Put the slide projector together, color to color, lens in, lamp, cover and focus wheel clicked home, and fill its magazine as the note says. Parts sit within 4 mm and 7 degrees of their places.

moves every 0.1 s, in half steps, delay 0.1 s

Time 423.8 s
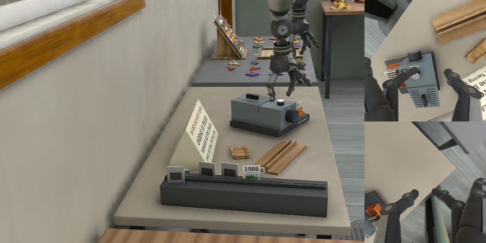C520 R619627810499600499582501557027t500477645i523599632m500521647r477603629e680531843 L579634676505600504414507449056t500550645i523397628m500477646r477397628e578520612

L463500378499524498500e549520401
L460500378499524498500e553522412
L459498380498524501500e553516424
L461500379498524501500e549506437
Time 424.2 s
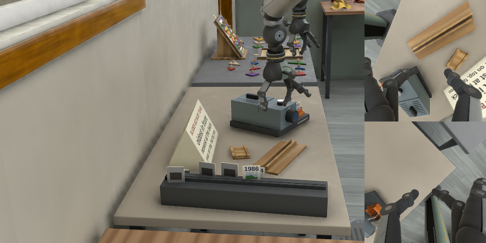C520 R619627810499600499582501557027t500477645i523599632m500521647r477603629e680531843 L570634650507600503407507465056t500550645i523397628m500477646r477397628e590524589

L459498380498524501500e542496453
L459500380498524501500e539502459
L460500382500524500500e536514466
L461498379500524500500
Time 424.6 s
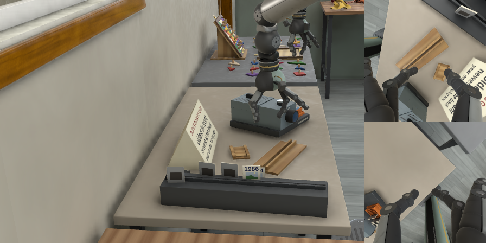C520 R619627810499600499582501557027t500477645i523599632m500521647r477603629e680531843 L561634624507600502402507482056t500550645i523397628m500477646r477397628e601525577

L463500383498522501500
L465510394498520501500
L470524407497518499500
L478544430498514501500e489526509
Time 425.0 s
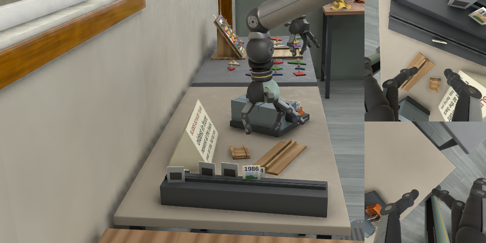C520 R619626810499600499582501557027t500477645i523599632m500521647r477603629e680531843 L552635598507600501400507499056t500550645i523397628m500477646r477397628e606527572

L486560455498510501500
L494564478
L499556494
L503534501
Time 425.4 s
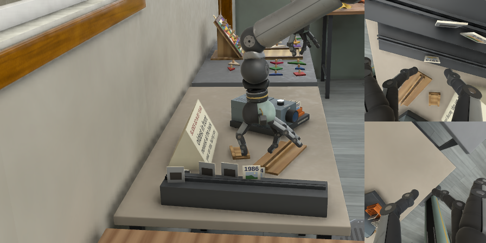C520 R619627810499600499582501557027t500477645i523599632m500521647r477603629e680530843 L548647587508600500401508507056t500550645i523397628m500477646r477397628e603533574

L503516501
hold
hold
hold
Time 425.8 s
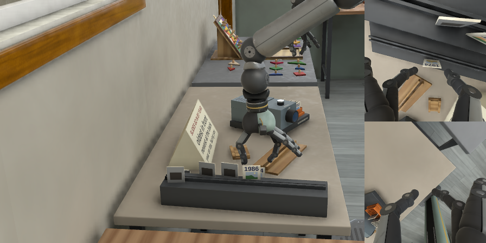C520 R619627810499600499582501557027t500477645i523599632m500521647r477603629e680530843 L548652587508600500401508507056t500550645i523397628m500477646r477397628e601536576

hold
hold
L504498502
hold
hold
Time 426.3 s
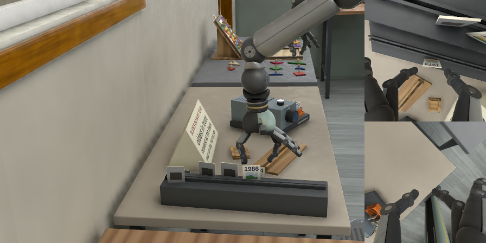C520 R619627810499600499582501557027t500477645i523599632m500521647r477603629e680530843 L548652587508600500401508507056t500550645i523397628m500477646r477397628e601536576

hold
L501506502
L501516502501502502500
L501526502
L500530500
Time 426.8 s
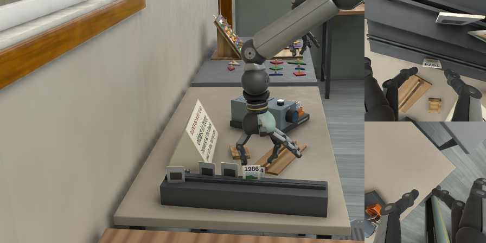C520 R619627810499600499582501557027t500477645i523599632m500521647r477603629e680530843 L548654588507600500401507507056t500550645i523397628m500477646r477397628e601537576

L503524501
L503514501500500500500
hold
hold
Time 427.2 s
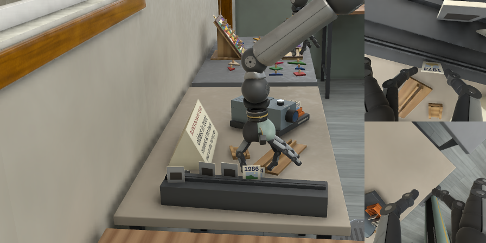C520 R619627810499600499582501557027t500477645i523599632m500521647r477603629e680530843 L548659588507600500401507507056t500550645i523397628m500477646r477397628e600540578

hold
L502498499
L501498497
hold
hold
